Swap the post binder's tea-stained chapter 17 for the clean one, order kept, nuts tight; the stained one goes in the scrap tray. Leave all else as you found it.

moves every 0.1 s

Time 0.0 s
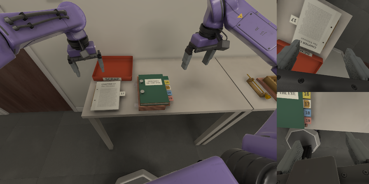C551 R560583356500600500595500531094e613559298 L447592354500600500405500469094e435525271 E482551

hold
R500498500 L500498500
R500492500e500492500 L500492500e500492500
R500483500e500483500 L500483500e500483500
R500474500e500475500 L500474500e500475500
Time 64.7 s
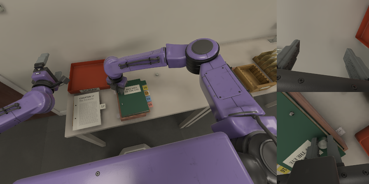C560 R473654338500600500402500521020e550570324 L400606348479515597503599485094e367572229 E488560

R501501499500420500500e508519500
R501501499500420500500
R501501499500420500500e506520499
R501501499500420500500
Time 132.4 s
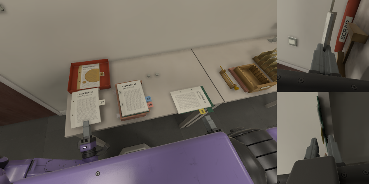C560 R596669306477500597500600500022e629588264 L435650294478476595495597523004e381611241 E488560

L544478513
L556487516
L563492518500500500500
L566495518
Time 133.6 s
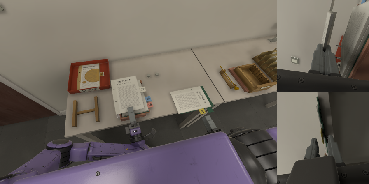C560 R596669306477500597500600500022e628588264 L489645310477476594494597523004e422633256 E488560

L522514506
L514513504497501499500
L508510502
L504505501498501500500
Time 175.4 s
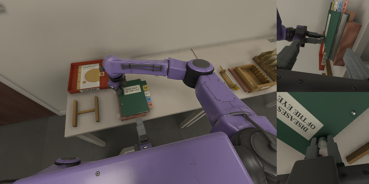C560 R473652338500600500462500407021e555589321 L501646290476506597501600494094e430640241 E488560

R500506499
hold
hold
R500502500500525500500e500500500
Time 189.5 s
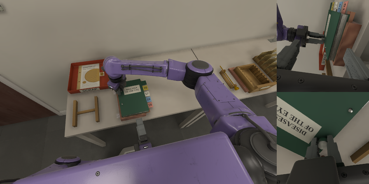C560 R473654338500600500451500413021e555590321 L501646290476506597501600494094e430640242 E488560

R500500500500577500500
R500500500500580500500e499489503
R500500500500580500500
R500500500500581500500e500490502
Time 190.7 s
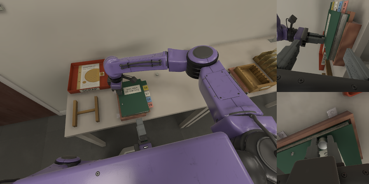C560 R473653338500600500511500599021e553576324 L501646290476506597501600494094e430640242 E488560

R500499499500581500500e496483500
R500499499500581500500 Le500500500
R500499499499581500500
R500499499499580500500
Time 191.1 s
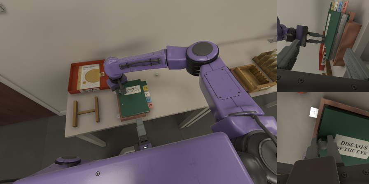C560 R473654338500600500585500553021e551572323 L501647290476506597501600494094e430640242 E488560

R500499499500580500500e491480499
R500499499500580500500
R499499499500581500500e491480497
R499499499500581500500
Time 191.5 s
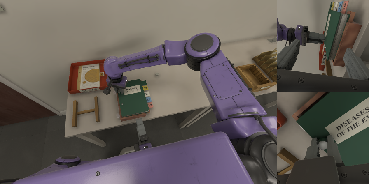C560 R473654338500600500595500468021e548565323 L501647290476506597501600494094e430640242 E488560

R499499499500577500500e490481496
R499499499500556500500
hold
R500499499500512500500
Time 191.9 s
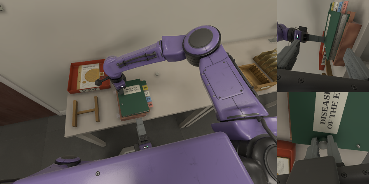C560 R473654338500600500552500415021e545560322 L501646290476506597501600494094e430640242 E488560

hold
hold
hold
R500499499500500500512
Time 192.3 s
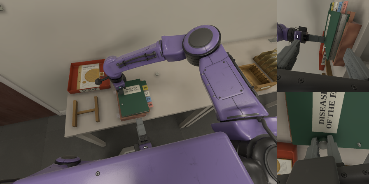C560 R473654338500600500550500413021e545559322 L501646290476506597501600494094e430640242 E488560

hold
hold
hold
R500500501500486500500
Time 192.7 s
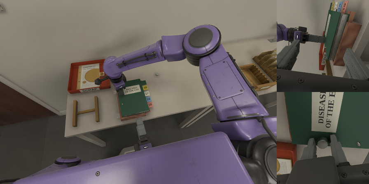C560 R473653338500600500549500413033e545559322 L501646290476506597501600494094e430640242 E488560

R500500501500462500500e506512503
R500500500500439500500
R500500500500426500500e512522504
R500500500500421500500
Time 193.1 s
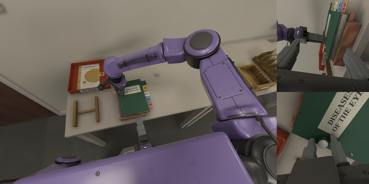C560 R473654338500600500586500450033e547564323 L501647290476506597501600494094e430640242 E488560

R500500500500420500500e510523503
R500500500500420500500
R500501500500420500500e509519501
R501501500500420500500e506520501
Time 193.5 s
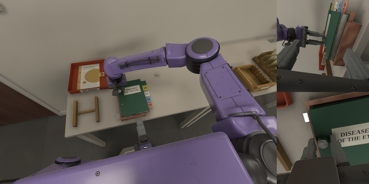C560 R473654338500600500594500535033e550570324 L501647290476506597501600494094e430640242 E488560

R500500500500419500500 Le500503499
R500499500500419500500e505518500
R500499500500419500500
R500501500500420500500e503517499
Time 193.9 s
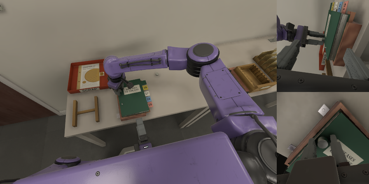C560 R473653338500600500541500591033e552575324 L501646290476506597501600494094e430640242 E488560

R500500500500420500500e505519498
R500501500500420500500
R500500500500419500500e503515498
R500500500500419500500e502514498
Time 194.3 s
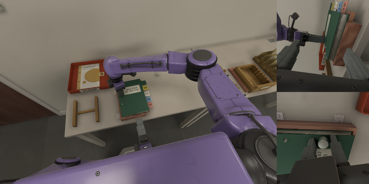C560 R473654338500600500455500589033e553581323 L501646290476506597501600494094e430640242 E488560

R500500500500419500500
R500500500500420500500e503515497
R500500500500420501500
R500500500500419501500e504517496
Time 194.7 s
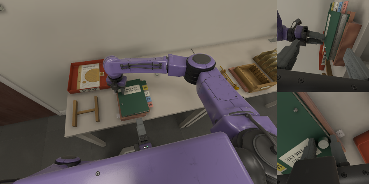C560 R473653338500600500400500510033e554585322 L501646290476506597501600494094e430640242 E488560

R500500500500419501500
R500501499501419500500e502515496
R500500500501420500500
R500500499500433500500e501511497
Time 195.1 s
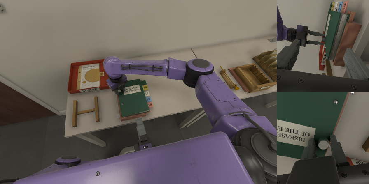C560 R473654338500600500430500428033e555590321 L501646290476506597501600494094e430640242 E488560

R500500500500457500500
R500500500500479500468
hold
hold
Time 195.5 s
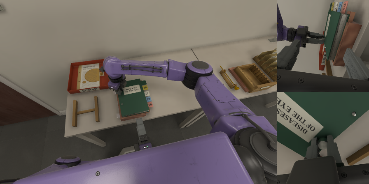C560 R473653338500600500462500407020e555591321 L501646290476506597501600494094e430640242 E488560

hold
R500500500500514500500
R500500500500538500500e500495501
R500500500500560500500
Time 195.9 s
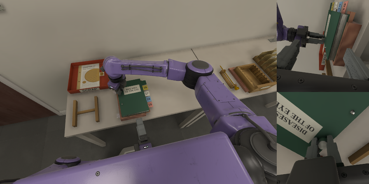C560 R473653338500600500451500413020e555590321 L501646290476506597501600494094e430640242 E488560

R500500500500574500500e499489503
R500500500500579500500e500488503
R500499500500580500500e500488503
R500499501500581500500e498487503
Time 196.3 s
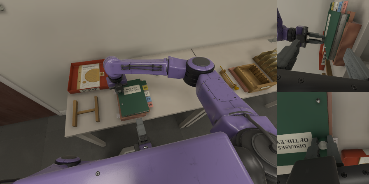C560 R473654338500600500402500478020e555587322 L501646290476506597501600494094e430640242 E488560

R500499500500580500500e498486503
R500499500500581500500e497486503
R500499500500581500500e499487502
R501499500500581500500
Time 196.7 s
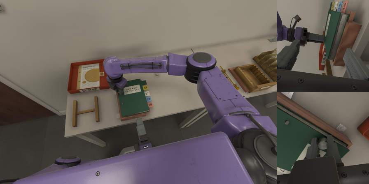C560 R473653338500600500422500562020e554583323 L501646290476506597501600494094e430640242 E488560

R501499500500581500500e498485502
R501499499500580500500
R501500499500580500500e495485502
R501499499500580500500e497485501
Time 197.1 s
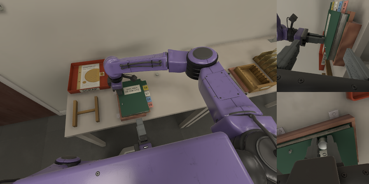C560 R473654338500600500500500600020e553577323 L501646290476506597501600494094e430640242 E488560

R501499499500581500500
R501499499500581500500e494483501
R501500499499581500500 Le500502500
R501500499499580500500e493484500
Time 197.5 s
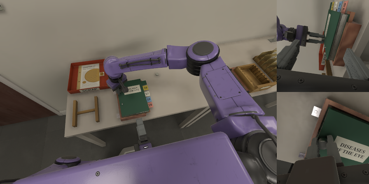C560 R473653338500600500578500563020e551571324 L501646290476506597501600494094e430640242 E488560

R500499498500580500500
R500499498500580500500e491483499
R500499498500581500500
R500499498499581500500e492480497
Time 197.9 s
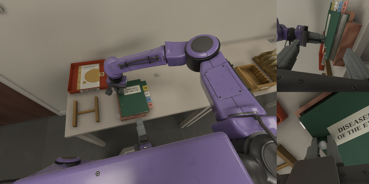C560 R473654338500600500598500479020e549567323 L501647290476506597501600494094e430640242 E488560

R499499498500581500500e490479496
R499499498500567500500
R499499499500543500500
hold
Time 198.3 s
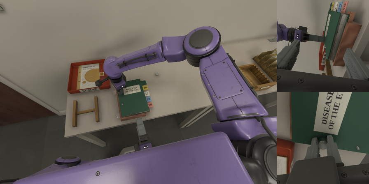C560 R473654338500600500555500416020e546560322 L501646290476506597501600494094e430640242 E488560

R500498499500507500500
hold
hold
hold
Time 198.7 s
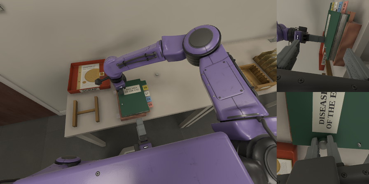C560 R473654338500600500550500413020e545559322 L501646290476506597501600494094e430640242 E488560

R500499499500500500512
hold
hold
R500500500
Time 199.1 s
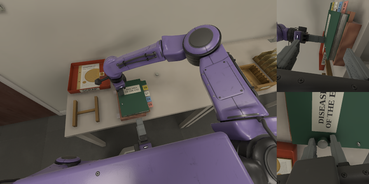C560 R473653338500600500550500413032e545559322 L501646290476506597501600494094e430640242 E488560

R500500500499495500500
R500500500500475500500e504508502
R500500500500451500500e510515503
R500500500500432500500
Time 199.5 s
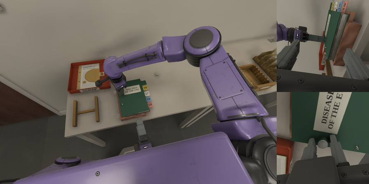C560 R473653338500600500567500425032e547561323 L501646290476506597501600494094e430640242 E488560

R500500500500423500500e510523504
R500500500500420500500 Le500498500
R500500500500419500500
R501501500500419500500
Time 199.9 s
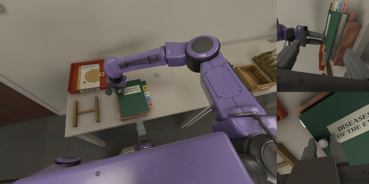C560 R473654338500600500600500502032e550569324 L501647290476506597501600494094e430640242 E488560

R500500500500419500500e507517500
R500500500500420500500e506519500 Le500500500
R500500500500420500500
R501501501500420500500e506520499
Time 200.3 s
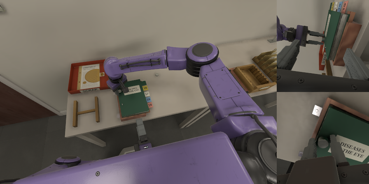C560 R473654338500600500569500572032e552575324 L501647290476506597501600494094e430641242 E488560

R500500500500419500500
R500500500500419500500e503517499
R500500500501419500500e502515499
R500500500500420500500e504517498
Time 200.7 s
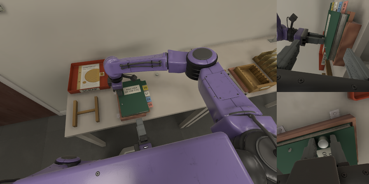C560 R473654338500600500476500597032e553579323 L501646290476506597501600494094e430640242 E488560

R500500500500420500500
R500500500500420500500e503516497
R500500500500419500500
R500500500500419500500e502515497
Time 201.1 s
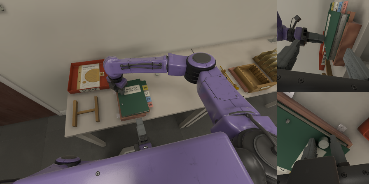C560 R473654338500600500409500542032e554584323 L501646290476506597501600494094e430640242 E488560

R500500500500419500500
R500500500500419501500e502515497
R500500500500420501500
R500500500500420501500e502515496
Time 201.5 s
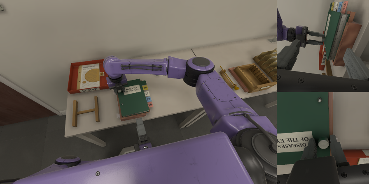C560 R473653338500600500406500465032e555588322 L501646290476506597501600494094e430640242 E488560

R500500500500424500500
R500500500500444500500e500511497
R500500500500468500469
hold
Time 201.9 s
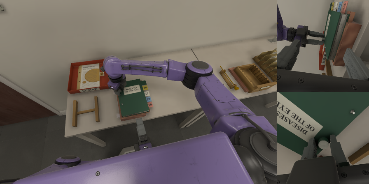C560 R473653338500600500460500409023e555591321 L501646290476506597501600494094e430640242 E488560

hold
hold
R500500500500504500500
R500500500500525500500
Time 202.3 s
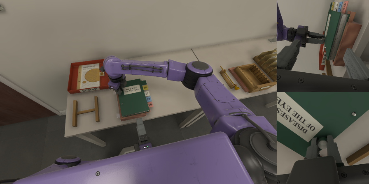C560 R473653338500600500462500408020e555592321 L501646290476506597501600494094e430640242 E488560

R500500500500549500500e500492502
R500500500500569500500e500490503
R500500500500577500500
R500500500500580500500e500488503
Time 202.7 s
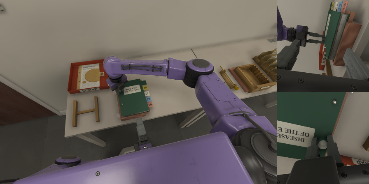C560 R473653338500600500415500447020e555589322 L501646290476506597501600494094e430640242 E488560

R500500500500580500500e499488503
R501500500500581500500
R501500500500581500500e498487503
R501500500500581499500
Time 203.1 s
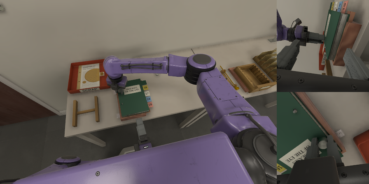C560 R473653338500600500406500533020e554584323 L501646290476506597501600494094e430640242 E488560

R501500500500581500500e498488502
R501500500500580500500
R501500499500580500500e496486502
R501500499500580500500e495484502
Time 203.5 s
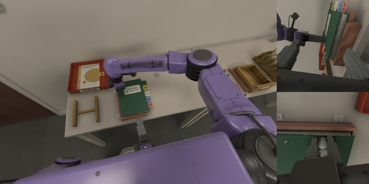C560 R473654338500600500467500594020e554579323 L501646290476506597501600494094e430640242 E488560

R501500499499581500500e497487501
R501500499499581500500
R501500499499581500500e494485501
R501499499499581500500
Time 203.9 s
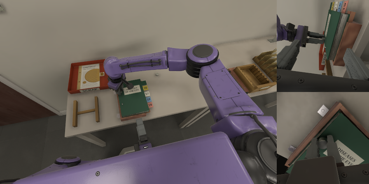C560 R473654338500600501553500585020e552575324 L501647290476506597501600494094e430640242 E488560

R501499498499581500500e493483501
R500499498499581500500e495481499
R500499499500581500500e493483499
R499499499500582500500
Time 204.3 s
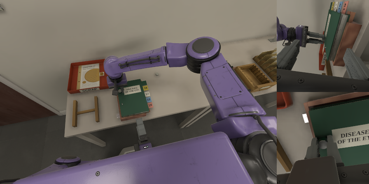C560 R473653338500600500599500513020e550569323 L501646290476506597501600494094e430640242 E488560

R499499499500582500500e490482498
R499499499500582500500
R499499499500578500500e491480496
R499499499500557500500
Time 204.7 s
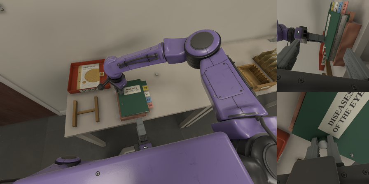C560 R473654338500600500573500431020e547562323 L501646290476506597501600494094e430640242 E488560

R499499499500533500500
hold
hold
hold
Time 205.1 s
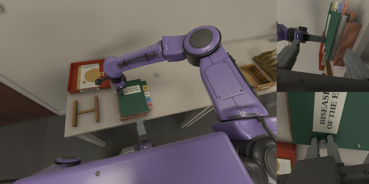C560 R473653338500600500551500414020e546560322 L501646290476506597501600494094e430640242 E488560

hold
R499499499500501501516
hold
R500499500500501500500
